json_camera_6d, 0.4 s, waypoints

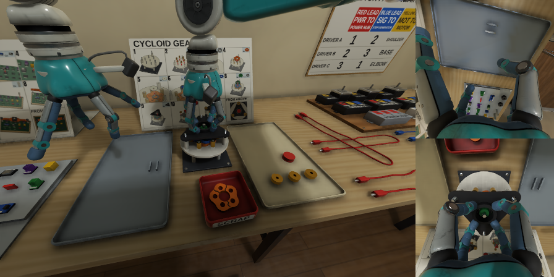R -11 -37 350, 0 78 62, -81 -36 46, 38, tips 0 -27 123, 26 0 123, 0 25 122, -25 0 123. L -215 -20 280, -1 79 62, 91 26 -33, 62, tips 0 37 123, 96 0 108, 0 -38 123, -95 0 110. Base. Head -10 38. Camera 288, 0 -79 -62
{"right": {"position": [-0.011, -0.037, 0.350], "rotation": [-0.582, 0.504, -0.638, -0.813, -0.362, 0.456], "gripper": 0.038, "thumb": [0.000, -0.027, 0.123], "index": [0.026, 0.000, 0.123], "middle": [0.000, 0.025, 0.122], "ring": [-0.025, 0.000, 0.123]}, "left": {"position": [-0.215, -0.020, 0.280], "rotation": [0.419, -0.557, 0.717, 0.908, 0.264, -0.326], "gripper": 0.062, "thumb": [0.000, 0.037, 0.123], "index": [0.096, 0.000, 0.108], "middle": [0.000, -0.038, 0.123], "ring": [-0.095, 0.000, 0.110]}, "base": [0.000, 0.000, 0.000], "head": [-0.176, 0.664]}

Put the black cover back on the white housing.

{"right": {"position": [-0.011, -0.033, 0.352], "rotation": [-0.582, 0.503, -0.639, -0.813, -0.363, 0.455], "gripper": 0.024, "thumb": [0.000, -0.008, 0.114], "index": [-0.001, -0.004, 0.109], "middle": [0.001, 0.003, 0.112], "ring": [0.001, -0.004, 0.110]}, "left": {"position": [-0.215, -0.020, 0.279], "rotation": [0.426, -0.555, 0.714, 0.905, 0.267, -0.332], "gripper": 0.062, "thumb": [0.000, 0.037, 0.123], "index": [0.096, 0.000, 0.108], "middle": [0.000, -0.038, 0.123], "ring": [-0.097, 0.000, 0.108]}, "base": [0.000, 0.000, 0.000], "head": [-0.176, 0.664]}
